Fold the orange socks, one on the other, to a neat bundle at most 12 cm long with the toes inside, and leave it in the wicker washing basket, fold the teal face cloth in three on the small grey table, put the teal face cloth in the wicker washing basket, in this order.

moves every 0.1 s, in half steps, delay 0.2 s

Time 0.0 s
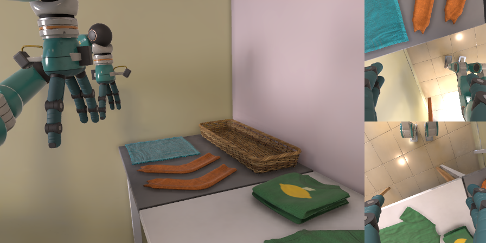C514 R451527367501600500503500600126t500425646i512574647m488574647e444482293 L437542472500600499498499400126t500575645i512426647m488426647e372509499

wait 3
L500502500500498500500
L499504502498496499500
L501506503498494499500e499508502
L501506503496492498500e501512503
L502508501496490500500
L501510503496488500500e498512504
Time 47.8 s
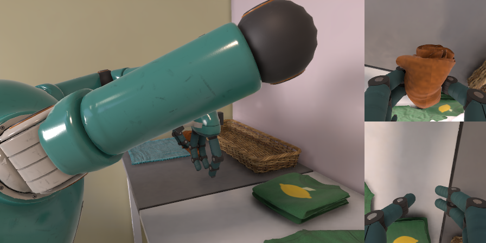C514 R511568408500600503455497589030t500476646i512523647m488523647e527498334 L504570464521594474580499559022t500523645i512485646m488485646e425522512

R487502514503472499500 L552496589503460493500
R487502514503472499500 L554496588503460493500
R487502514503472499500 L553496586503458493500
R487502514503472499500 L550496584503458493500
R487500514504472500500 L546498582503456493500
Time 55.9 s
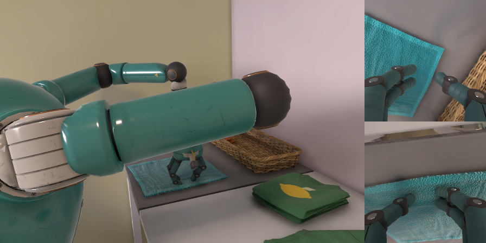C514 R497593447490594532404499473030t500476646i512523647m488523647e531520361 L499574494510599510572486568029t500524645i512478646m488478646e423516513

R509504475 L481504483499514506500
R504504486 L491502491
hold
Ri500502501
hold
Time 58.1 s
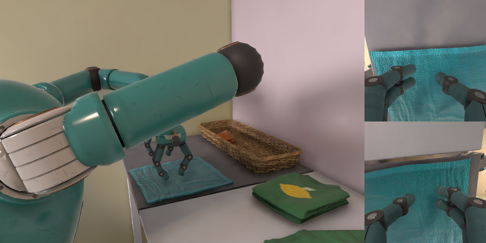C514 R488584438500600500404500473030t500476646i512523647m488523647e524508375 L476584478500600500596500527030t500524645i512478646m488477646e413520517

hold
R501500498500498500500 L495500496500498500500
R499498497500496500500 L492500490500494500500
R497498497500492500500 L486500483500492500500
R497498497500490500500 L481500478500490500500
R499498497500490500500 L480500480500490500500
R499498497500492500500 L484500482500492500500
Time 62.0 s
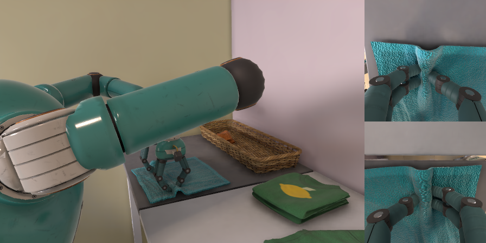C514 R487594438500600500407500464013t500485645i512515646m488515646e525515376 L471595472500600500593500536009t500512646i512487646m488486646e413525517

Rt500505500i500496500m500496500 Lt500494500i500505500m500505500
Rt500505500i500496500 Lt500499499i500505500m500505500
Rt500505500i500496500m500496500 Li500506500m500506500
Rt500501500i500495500 L497506501i500506500m500506500
R501506498i500495500m500496500 Li500502499m500507499
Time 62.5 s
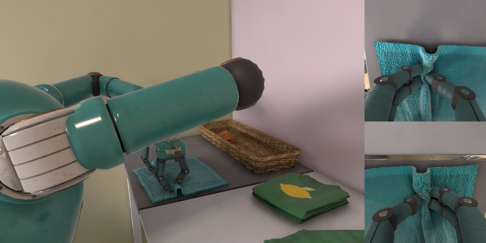C514 R487594438500600500407501464003t500491646i512510646m488511646e525515376 L472595472500600500593500536002t500509647i512490647m488490647e413525517

R501506498t500500499i500494500m500495500 Lm500507499
Ri500494500m500495500 Lt500494498i500505498m500505498
Ri500496499m500494499 Lt500485493i500512495m500511494
R503506499i500499499m500494499 Lt500477488i500518492m500517491
Rt500502499m500494499 Lt500475486i500519491m500519490
R503504499i500498499m500498499
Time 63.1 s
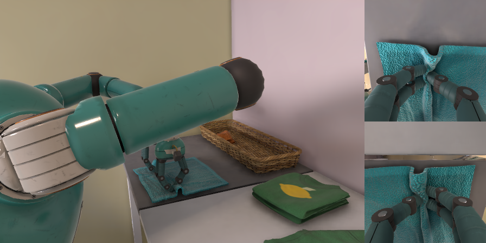C514 R487594438500600500407500464001t500489646i512506647m488507647e525515376 L471595472500600500593500536000t500511646i512494646m488494647e413525517

Rt500510496i500491497m500492497
R503506499t500519491i500485493m500486493
Rt500524486i500480490m500481490 L500506500
hold
Rt500523487 L499506502
hold
Ri500482491
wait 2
R508496501501502503500 L507498503503500503500
R518486504504502506500 L516486507504500506500
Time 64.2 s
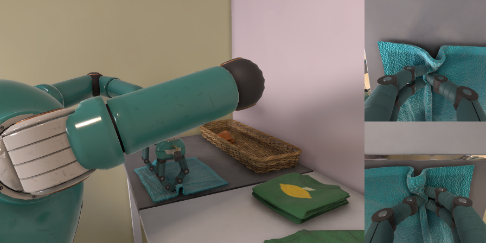C514 R487594438500600500407500464000t500490645i512505646m488506646e525515376 L471595472500600500593500536000t500510646i512495646m488495647e413525517

R533470510506500511500 L530470511506500511500
R544458515508500517500 L544458515508500517500
R557460519506500520500 L557460519505500522500
R566468523502500525500 L564468523504500526500
R572480526498500528500e506520492 L570480525500500529500
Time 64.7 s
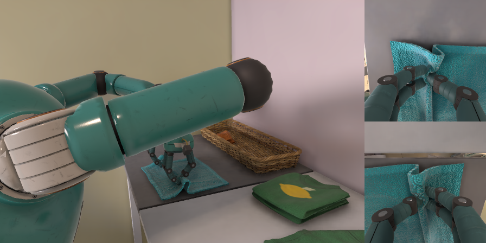C514 R493588440492600504407494464000t500490645i512505646m488506647e527515370 L477589475492600504593506536000t500510646i512495646m488495647e421523514

R572490526498500528500 L572490526498498528500
R569504527497498525500 L569504527497498525500e584506437
R567516526498498523500 L565516525498498523500e584504426
R562524524498500519500 L562522524498498519500
R556528521498500514500 L556528521498498514500
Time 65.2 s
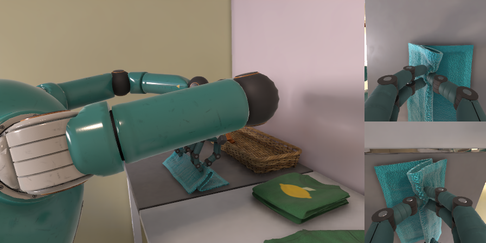C514 R511583447468595503411471464000t500490645i512505646m488506647e528522370 L495585481467594503588529536000t500510645i512494647m488495647e443523501

R544530515499500508500 L543530517500500509500
R532524512t500522488m500482491 L529526513500500504500t500477487
R519516506500500500500t500515492i500489494m500489494 L517518510t500484491i500511494m500511494
R511508505t500500498i500504498m500504498 L511510505t500500497i500496498m500496498
Rt500487500i500516500m500515500 Lt500513500i500485500m500484500
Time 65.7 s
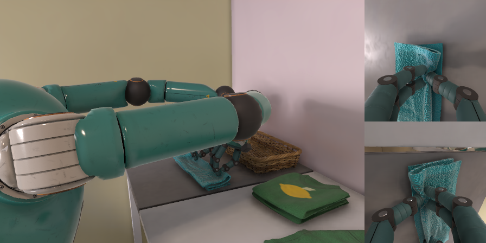C514 R524590452456590501416460464000t500491645i512505647m488506647e524531380 L508591486456590501584541536000t500509645i512494647m488495647e460530481

R504500502t500484501i500518500m500517500 Lt500515500i500482500m500482500
R502498501501502498500t500484502i500517501m500516501 L502500501502500496500t500516502i500483501m500483501
R502496501502502495500t500493500i500508500m500507500 L504496502502500495500t500507501i500492501m500492501
R504482502503500488500t500499500i500502500 L505482504504500491500t500502500i500498500m500498500
R505468502505502485500m500499500 L505468502507500485500t500499500i500501500
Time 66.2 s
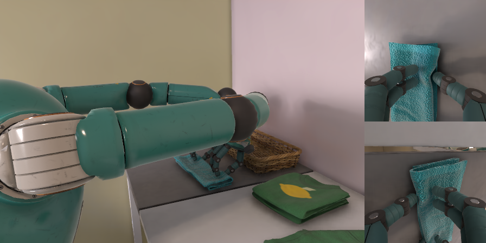C514 R525591452456590502416460464027t500477645i512521646m488521647e523532382 L509592486456590501584540536027t500523645i512479646m488479646e461531478

R505456502506508483500e512454475 L505456502506496481500
R504456500503516484500t500499500i500501500m500501500 L504452502508486482500t500501500i500499500m500499500
R499466497496530485500t500499500m500501500 L497466501509468484500t500501500i500499500
R491484496492546488500 L492484499508452486500
R487496494491556491500 L486496498508440486500
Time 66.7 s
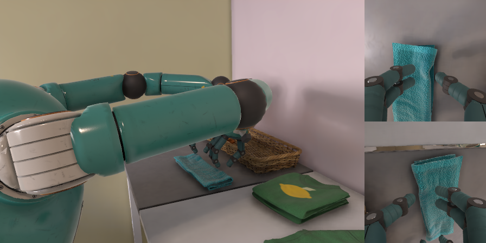C514 R527584453468594507410472467030t500476645i512523646m488523647e526523376 L511585487467594505587528540031t500524645i512476647m488477646e455523487

R484502493488560492500 L482502496508434488500
R484502493487562494500e500472491 L482504496508432488500
R484502493487562494500e498470495 L482504496508432488500
R484504493488562492500 L482502496506432487500
R483504494488564492500 L482502496506432487500
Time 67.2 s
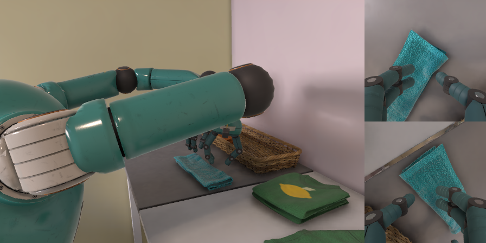C514 R524581451482598510403481513032t500475645i512524646m488524647e527516371 L508582486478598500559514579033t500525645i512476647m488476647e446520497

R484506493487564494500e490474508 L480506495508432488500
R484504493488562492500 L482504496508432488500e465482524
R484502493488560492500 L482504496507434490500
R485500495490556493500 L485500495507438490500
R488504497491544496500 L488504497506452492500
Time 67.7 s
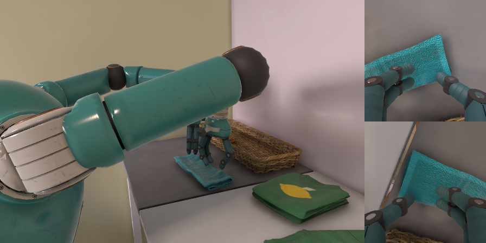C514 R520582449495600506430492571032t500475645i512524646m488524647e525509373 L503583485493600497495502600033t500525645i512476647m488476647e436517505

R493502497493530497500 L494502499502468495500
R496502498496516498500 L496502498501484498500
L498500499
R500500500
hold
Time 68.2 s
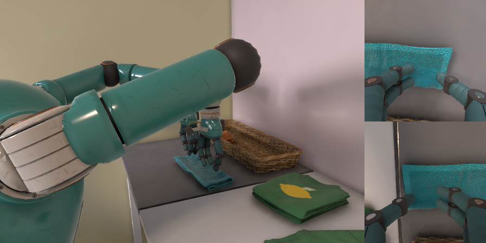C514 R517582448500600500458500591032t500475645i512524646m488524647e523506376 L500584484499600500459500591033t500525645i512476647m488476647e431515508

hold
R501500498 L501500507
R500498496500502500500 L502498516
R499498493500504500500 L502498525501502498500
R499496493502506501500 L503496528501504498500
R501496494 L502496525
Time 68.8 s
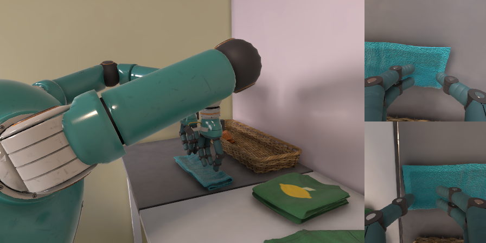C514 R517582448500600500459500591032t500475645i512524646m488524647e523506375 L500584486499600500458500591033t500525645i512476647m488476647e430515508

R501498494500502500500 L502498521500502500500
L501500513
hold
hold
hold
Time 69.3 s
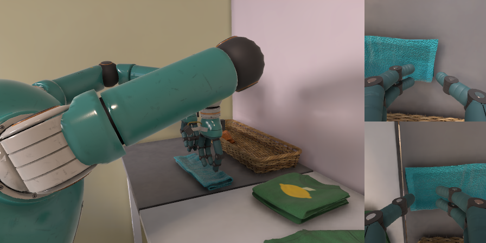C514 R517582446500600500462500593032t500475645i512524646m488524647e524506373 L501583492500600500460500592033t500525645i512476647m488476647e429515509

R500502500500502500500 L502502496
R502510501 L504510491
R504520502 L507520484
R504528500 L511528476500498500500
R504534500 L512534475
R504538502 L507538479
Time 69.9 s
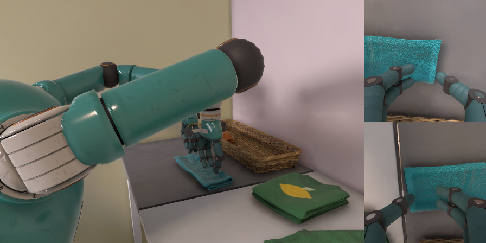C514 R517584446500600500463500593032t500475645i512524646m488524647e524507374 L502585490500600500460500592033t500525645i512476647m488476647e430516509

R502536501 L505536489
R500530500 L502528496
R500520500 L501520498
Lm500500501
Ri500500501 Lt500499500i500500501m500500501
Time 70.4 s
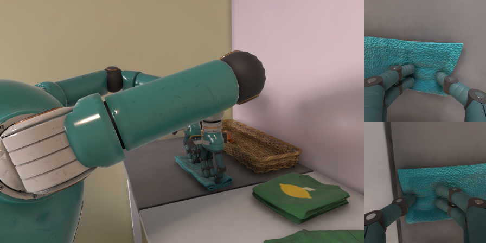C514 R518592447500600500463500593032t500475645i512524646m488524646e525512375 L504594486500600500460500591033t500525645i512476646m488476646e434520507

Li500499501m500499501
hold
R500510500t500504501i500496501m500496501 L500510500499498502500t500495500i500504500m500504500
R499510502 L501510498
R498508504t500504500i500495500 L502508496t500495500m500505500
R498510504t500506500i500494500m500495500 L502508496t500495500i500504500m500504500
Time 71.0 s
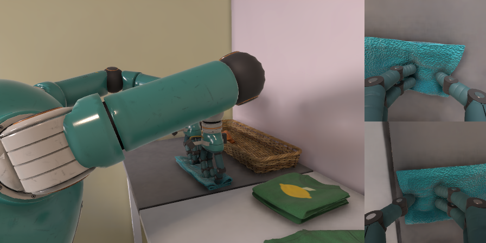C514 R518593447500600501463499593029t500476646i512522647m488522647e525512375 L504594485500600500459500591029t500524645i512478646m488478646e434521507

R498510504t500506500i500494500m500494500 L502508496t500495500m500504500
R498508504i500495500m500494500 L502508495t500495500i500503501m500504500
R498508504t500506500i500494500m500495500 L502508495t500495500i500503501m500504501
R498508505t500506500i500494500m500494500 L502508495t500495500i500503501m500504501
R498508505t500506500i500494500m500494500 L502508495t500495500i500504501m500504501
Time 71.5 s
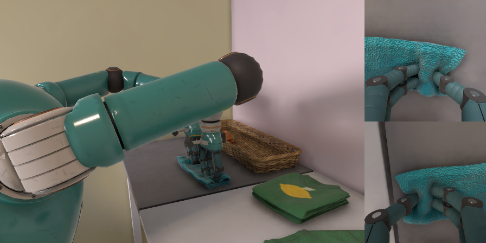C514 R517592448500600501463499593018t500482646i512517647m488517647e524512376 L504594484500600500459500591019t500519646i512483646m488483646e435521507

R498510505t500505498i500496499m500497499 L502508495t500497500i500504500m500505500
R498510505t500514494i500490496m500490496 L502510495t500495498i500502499m500503499
R498508505t500522489i500484493m500484493 L502510495t500486494i500508496m500509496
Rt500524488i500483492m500483492 L502508495t500477489i500514494m500515493
R501508503i500483493m500483493 Lt500475488i500516493m500517492
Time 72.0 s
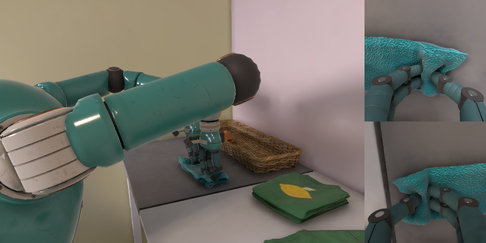C514 R517593450500600501463500593007t500487645i512511646m488511646e523513378 L505594483500600500459500591011t500517646i512489646m488489646e436521506

hold
Ri500484493m500484493
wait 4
R502498501 L500500500
R501488503 L502488501
R505472504498502499500 L505472504500502500500
